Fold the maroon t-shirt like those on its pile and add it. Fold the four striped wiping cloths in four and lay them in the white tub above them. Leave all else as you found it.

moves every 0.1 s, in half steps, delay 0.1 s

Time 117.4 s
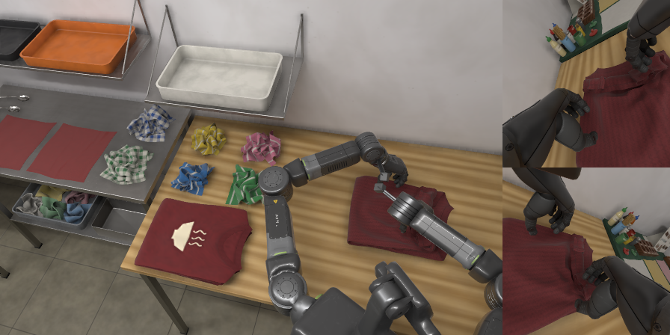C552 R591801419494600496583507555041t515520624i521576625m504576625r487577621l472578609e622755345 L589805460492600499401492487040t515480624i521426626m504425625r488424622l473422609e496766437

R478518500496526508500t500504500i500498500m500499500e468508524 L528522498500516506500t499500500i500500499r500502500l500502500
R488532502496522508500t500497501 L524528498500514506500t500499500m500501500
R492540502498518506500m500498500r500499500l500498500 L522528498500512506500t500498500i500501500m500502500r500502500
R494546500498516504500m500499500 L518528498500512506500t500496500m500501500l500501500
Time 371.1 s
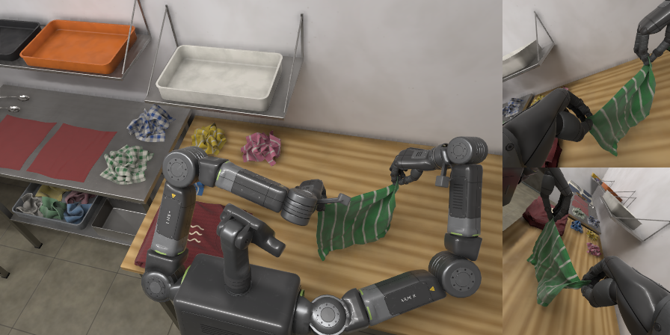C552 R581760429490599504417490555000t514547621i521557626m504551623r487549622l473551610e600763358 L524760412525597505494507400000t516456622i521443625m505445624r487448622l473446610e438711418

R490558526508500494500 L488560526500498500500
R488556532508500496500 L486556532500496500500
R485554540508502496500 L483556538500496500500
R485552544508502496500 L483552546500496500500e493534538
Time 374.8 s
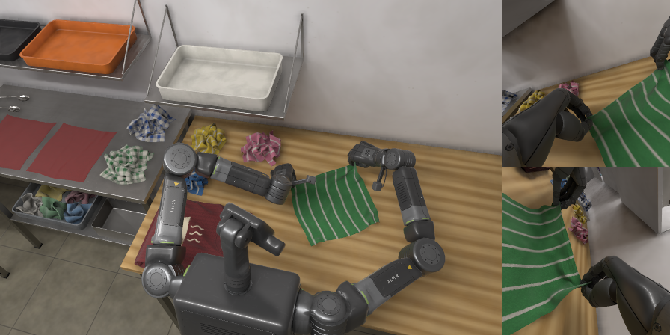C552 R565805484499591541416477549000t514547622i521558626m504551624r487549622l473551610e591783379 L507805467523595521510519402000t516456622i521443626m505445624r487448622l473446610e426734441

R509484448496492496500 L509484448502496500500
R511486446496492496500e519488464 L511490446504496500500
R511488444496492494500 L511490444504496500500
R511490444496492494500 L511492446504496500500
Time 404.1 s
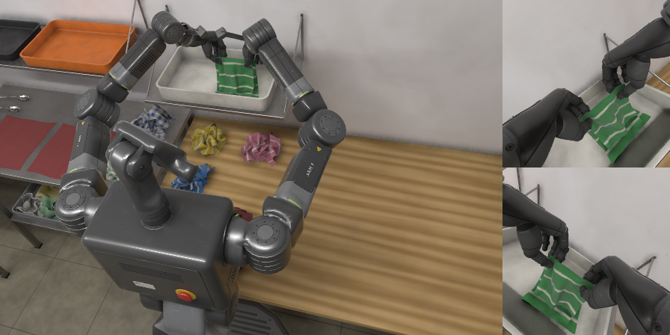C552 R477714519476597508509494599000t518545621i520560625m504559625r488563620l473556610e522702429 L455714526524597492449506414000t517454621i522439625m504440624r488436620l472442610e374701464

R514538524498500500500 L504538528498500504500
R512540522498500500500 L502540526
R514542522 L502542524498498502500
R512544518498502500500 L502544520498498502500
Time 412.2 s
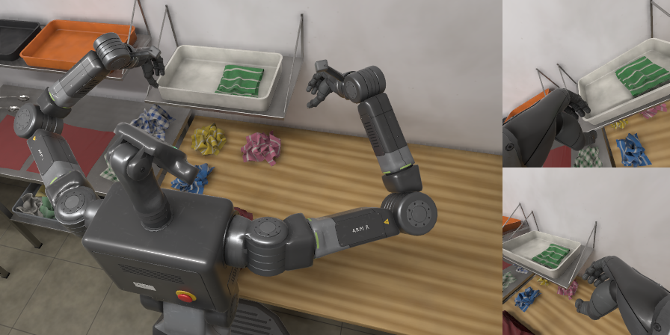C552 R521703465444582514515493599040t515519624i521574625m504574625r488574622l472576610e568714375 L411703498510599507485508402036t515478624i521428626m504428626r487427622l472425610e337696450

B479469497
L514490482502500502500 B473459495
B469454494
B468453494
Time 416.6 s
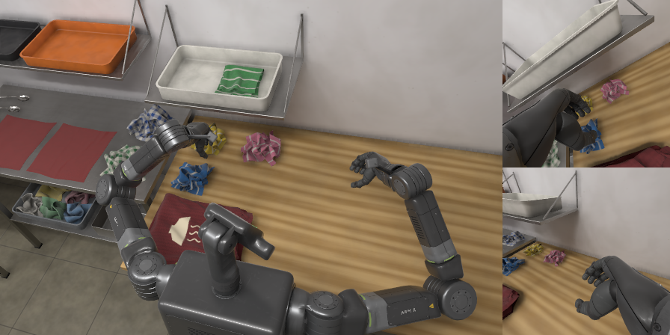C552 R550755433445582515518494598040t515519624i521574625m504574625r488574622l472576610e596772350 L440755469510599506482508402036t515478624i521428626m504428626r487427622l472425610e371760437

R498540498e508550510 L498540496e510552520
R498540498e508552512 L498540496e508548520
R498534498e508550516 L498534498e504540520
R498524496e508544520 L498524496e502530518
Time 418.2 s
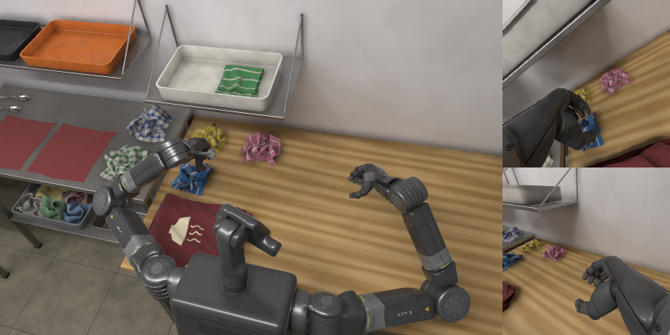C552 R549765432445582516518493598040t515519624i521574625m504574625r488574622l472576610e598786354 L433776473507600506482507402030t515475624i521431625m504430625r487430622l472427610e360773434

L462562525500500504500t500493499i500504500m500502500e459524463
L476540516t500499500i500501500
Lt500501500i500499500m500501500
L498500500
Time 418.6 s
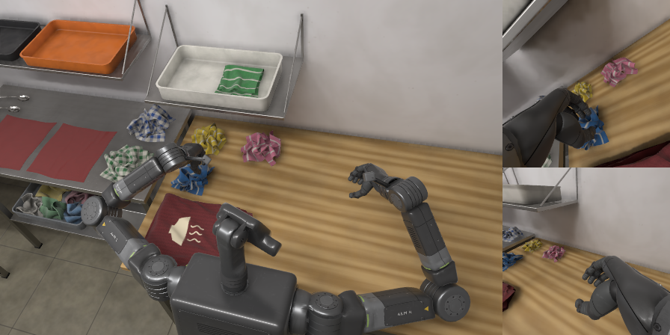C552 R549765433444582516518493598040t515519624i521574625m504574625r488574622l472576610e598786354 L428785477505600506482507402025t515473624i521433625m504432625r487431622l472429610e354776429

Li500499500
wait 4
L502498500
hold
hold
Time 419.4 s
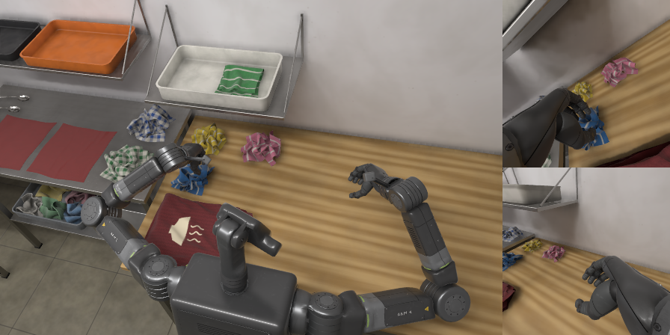C552 R550765433444582516518493598040t515519624i521574625m504574625r488574622l472576610e598786354 L428785477505600506482507402028t515474624i521432625m504432625r487431622l472429610e354776430

L498500498
hold
L496508500500500502500
L490526508
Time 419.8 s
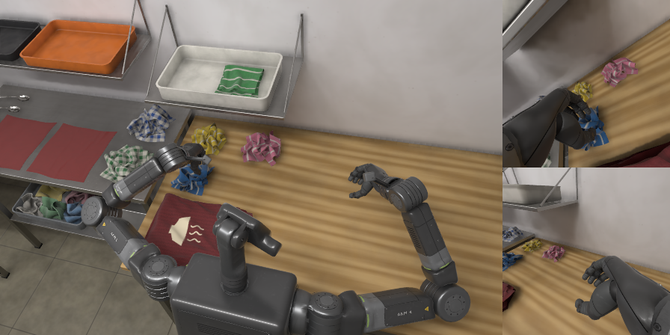C552 R550765433444582516518493598040t515519624i521574625m504574625r488574622l472576610e598786354 L428785477505600506482507402028t515474624i521432625m504432625r487431622l472429610e354776429

L484548516500500504500i500501500l500501500
L478568522502500506500
L476580524502500508500t500499500m500501500r500501500
L476580524502500508500t501494499i500503499m500502499
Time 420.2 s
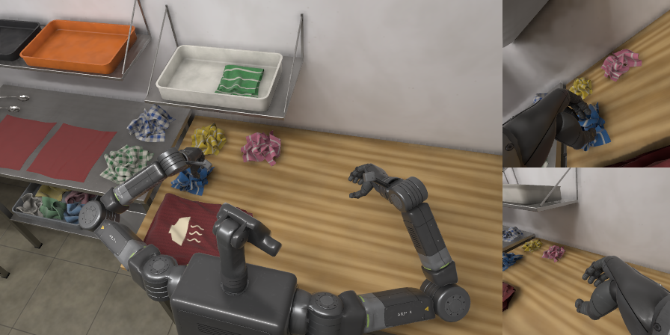C552 R550765433444582516518493598040t515519624i521574625m504574625r488574622l472576610e598786354 L424798481501600506481506402027t515474624i521432625m504432625r487432622l472430610e351780425

L480570520502500508500t500499500i500501500m500501500l500501500
L484562516502500506500t500496499i500503499m500501499
L490554510502500506500t500503501i500499501m500500501
L494546506
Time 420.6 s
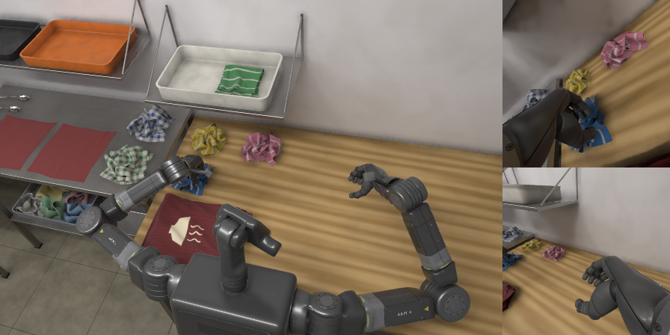C552 R550765433444582516518493598040t515519624i521574625m504574625r488574622l472576610e598786354 L420811485496600507481506402022t515471624i521435625m504434625r487432622l472430610e349783422

L498538502502500504500
L498532500t500501500
L500530498
L500524500
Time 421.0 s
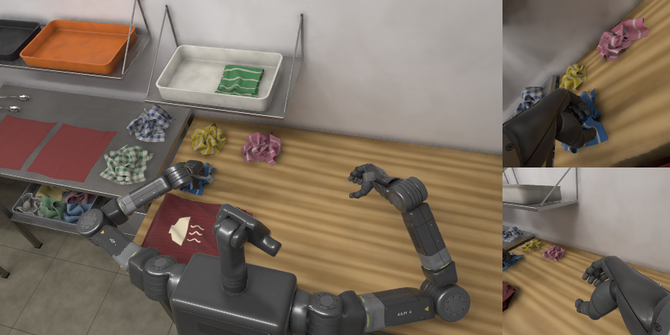C552 R550765433445582516518493598040t515519624i521574625m504574625r488574622l472576610e598786354 L420818486494600508481507402025t515474624i521433626m504433626r487432622l472430610e349786422

L500518500
L500510500
L500504498m500499499
L500502498
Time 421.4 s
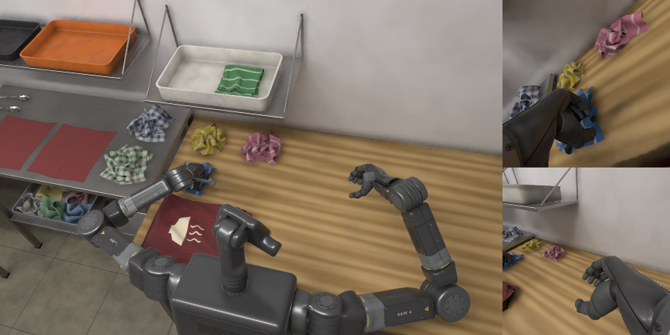C552 R550765433444582516518493598040t515519624i521574625m504574625r488574622l472576610e598786354 L420821486494600508481507402025t515474624i521433626m504434625r487432622l472430610e349786421

Li500500499e500494500
hold
Lt500499500i500502500r500504500l500504500
Lt500494499i500505500m500501500r500506500l500506500
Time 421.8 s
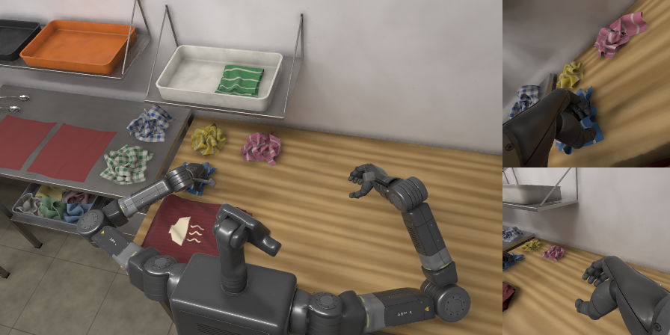C552 R550765433444582516518493598040t515519624i521574625m504574625r488574622l472576610e598786354 L420821486494600508481507402025t515473624i521433625m504433625r487433622l472431610e348786421

Lt500498500i500501500r500502500l501502500
Lt500496499i500502499r500503500l501503500
Lt501490498i500505499m500502500r500503500l500502500
Lt500501500i500499500m500499500r501500500l500500499
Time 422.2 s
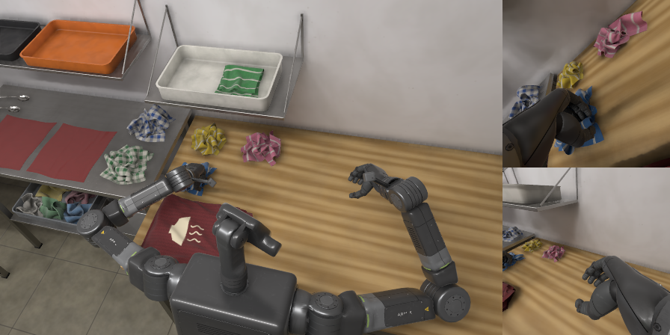C552 R550765433444582516518493598040t515519624i521574625m504574625r488574622l472576610e598786354 L420821486494600508481507402017t516468623i521437625m504434624r487438622l473436610e348786421

Lt500498500i500501500m500500501r500502500l500501500
Lt500494499i500503500m500502500r500502500l500502500
Lt501486496i499508498m500505499
Lt501484494i499509497m500505498r500502500l500502500
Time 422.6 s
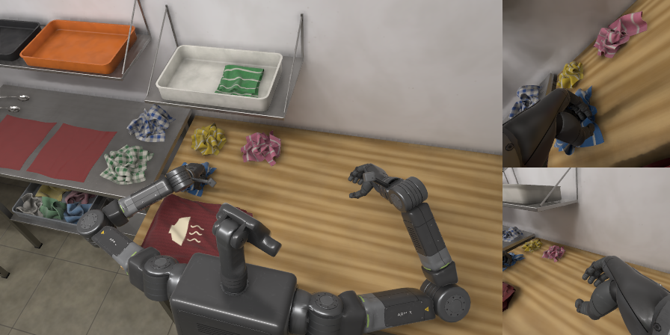C552 R550765433444582516518493598040t515519624i521574625m504574625r488574622l472576610e598786354 L420821486494600508481507402007t516461622i521441624m504437624r487440622l472438609e348786421

Lt501487495i499508497m500505498r500503500l500503500
Li500506498m500503499
Lt501492497m500502500
Lt501491497i500508498m500502500l500501500
Lr500501500l500501500
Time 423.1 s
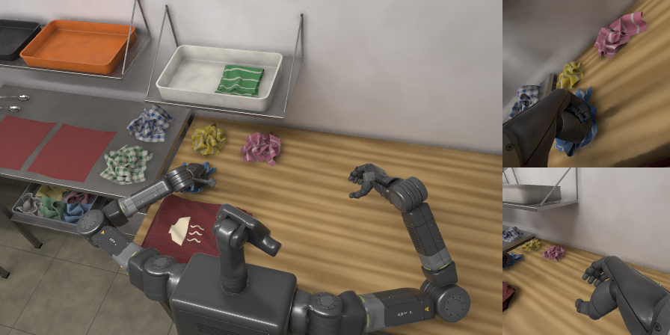C552 R550765433444582516518493598040t515519624i521574625m504574625r488574622l472576610e598786354 L420821486494600508481507402000t516456621i521443624m504441624r487443622l472441609e348786421

Lm500503500r500502500
Lt501489496i500509497l500502500
Lm500503500r500502500
Li499510497m500503499l500502500
Lt501488495r500502500
Li499511497m500504499l500502500
Li500511496
L500490498t501487495r500501499
L502478496i499511496r500501500l500501500
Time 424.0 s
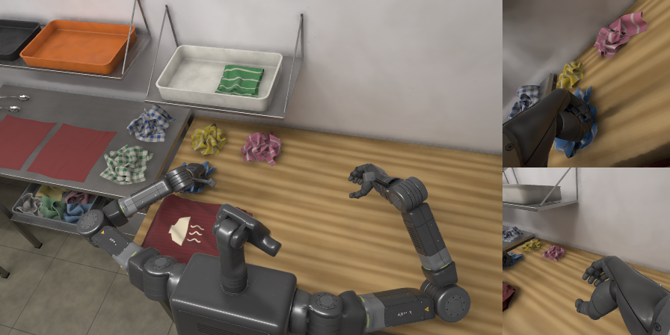C552 R550765433444582516518493598040t515519624i521574625m504574625r488574622l472576610e598786354 L420821486494600508481507402000t516456622i521443625m504444624r487446622l472445609e348786421

L504466496m501503499r500501500
L504464496t501486494i499512496m501504499r500501500l500501500
L504462498
L504464498r500501500
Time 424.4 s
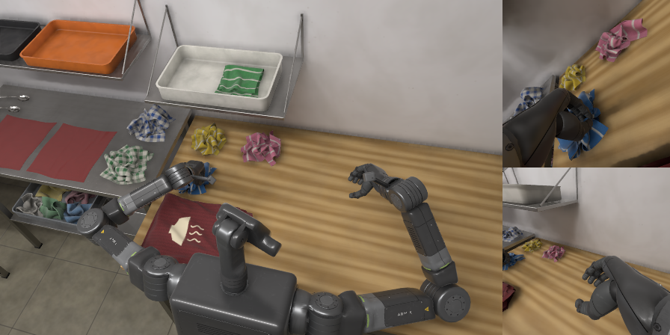C552 R550765433444582516518493598040t515519624i521574625m504574625r488574622l472576610e598786354 L421816485494600508481507402000t516456622i520443625m504444624r487447622l472446609e349784423

L504462498i500513495m500504498r500501500l500501500
L506462498t501485494
L504470496
hold
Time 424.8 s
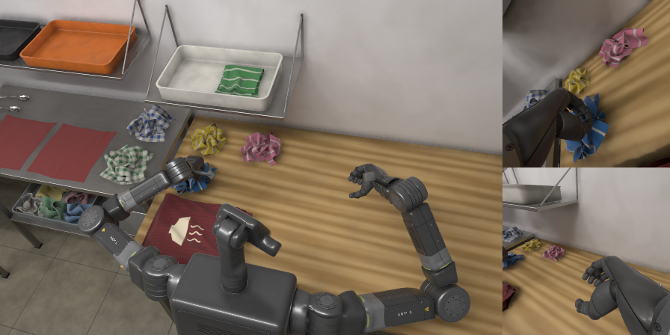C552 R550765433444582516518493598040t515519624i521574625m504574625r488574622l472576610e598786354 L422809485494600508481507402000t517456622i522443626m504445624r487448622l472447609e351783425

Lr500501500
hold
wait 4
L510484496
L522470492500500498500
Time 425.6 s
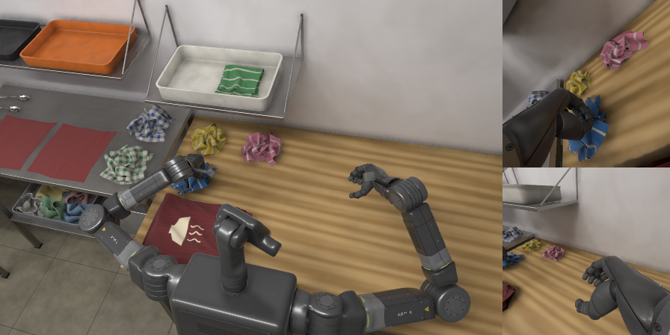C552 R550765433444582516518493598040t515519624i521574625m504574625r488574622l472576610e598786354 L422808485494600508481507402000t517456622i522443626m504445624r487449622l472447609e351783425

L540450489
L552440487500500496500
L560432485e553480551
L560432483498500496500
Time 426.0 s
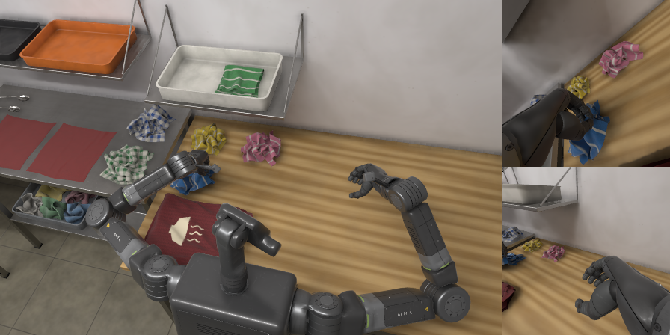C552 R550765433445582516518493598040t515519624i521574625m504574625r488574622l472576610e598786354 L431798483496600508481507402000t517456622i522443626m504445624r487449622l472447609e359781433

L560434483
L560436481
L560436481500500498500e557452537
L562436479e548430527
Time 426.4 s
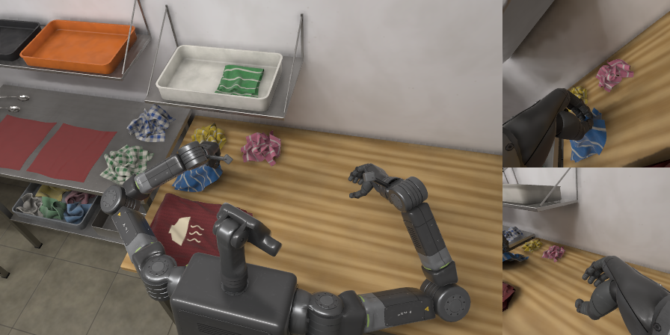C552 R550765433444582516518493598040t515519624i521574625m504574625r488574622l472576610e598786354 L443786480498600507481506402000t517456622i522443626m504445624r487449622l472447609e371774442

L562438477500500496500e544422519
L564440475e548422515
L564440475e550422511
L564440473500500498500e550414503
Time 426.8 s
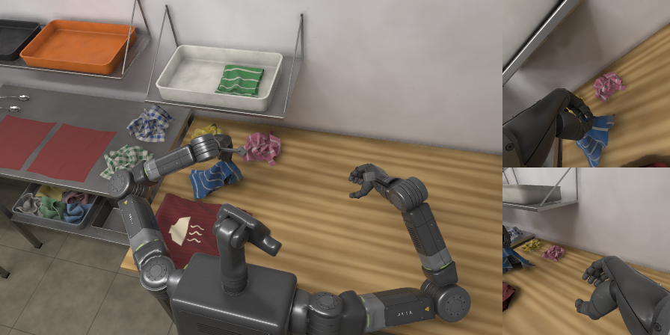C552 R550765432444582516518493598040t515519624i521574625m504574625r488574622l472576610e598786354 L456774476499600507481507402000t517456622i522443626m504445624r487449622l472447609e381758445

L562440473e548416497
Re500502502 L562442471500500496500e550418491
L564444473e560432493
L564442473e558436489
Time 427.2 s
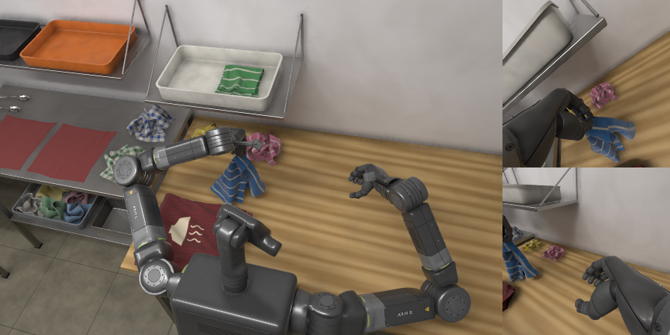C552 R550765432444582516518493598040t515519624i521574625m504574625r488574622l472576610e598786354 L469763471501600507482507402000t517456622i522443626m504445624r487449622l472447609e391742444

L564444473e562438485
L564444473e564444483
L566444473502500498500e568448481
L564446473e564446473
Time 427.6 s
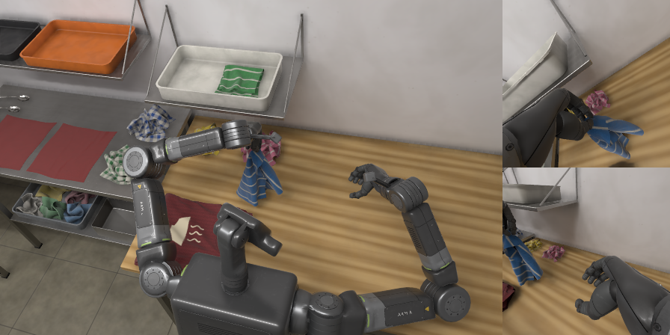C552 R550765432444582516518493598040t515519624i521574625m504574625r488574622l472576610e598786354 L482752466501600507482507402000t517456622i522443626m504445624r487449622l472447609e404731441

L564446473e566448469
L564448473e568456469
L566448471502502498500e569452461
L564450471e567456457
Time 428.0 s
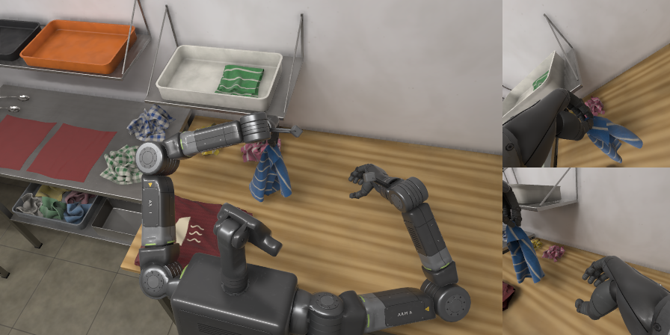C552 R550765433444582516518493598040t515519624i521574625m504574625r488574622l472576610e598786354 L496742461501600507482507402000t517456622i522443626m504445624r487449622l472447609e417721434

L552458477e559470465
L538470483e548482475
L518484492e528492486
L504492496e512496494
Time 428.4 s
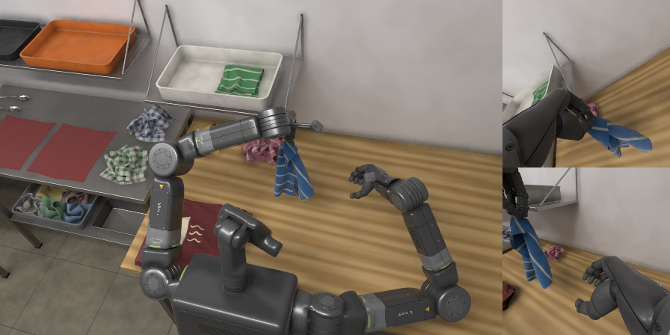C552 R550765432444582516518493598040t515519624i521574625m504574625r488574622l472576610e598786354 L506735457502600508481508402000t517456622i522443626m504445624r487449622l472447609e426716429

Le506502502
L496498498502500500500
hold
R498498498
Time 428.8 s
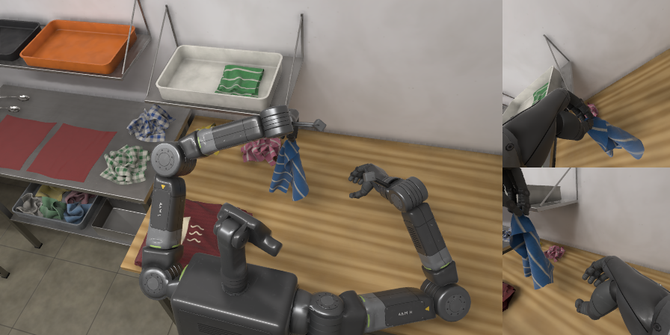C552 R550765433444582516518493598040t515519624i521574625m504574625r488574622l472576610e598786354 L507734457502600508481509402000t517456622i522443626m504445624r487449622l472447609e426716429

hold
hold
hold
hold
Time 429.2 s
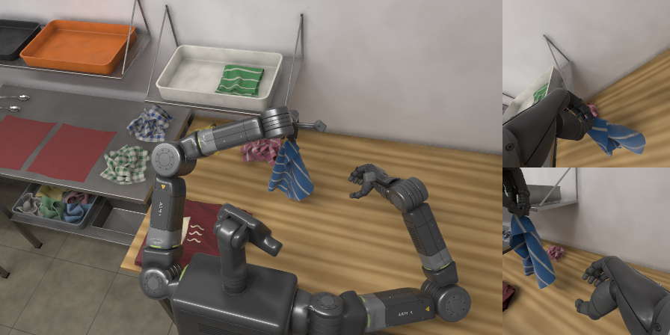C552 R550765432444582516518493598040t515519624i521574625m504574625r488574622l472576610e598786354 L507734457502600509481509402000t517456622i522443626m504445624r487449622l472447609e426716429

hold
hold
hold
hold
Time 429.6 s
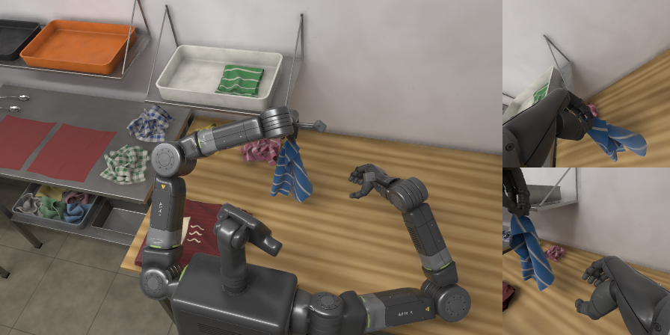C552 R550765432444582516518493598040t515519624i521574625m504574625r488574622l472576610e598786354 L507734457502600509481509402000t517456622i522443626m504445624r487449622l472447609e426716429

hold
hold
hold
hold
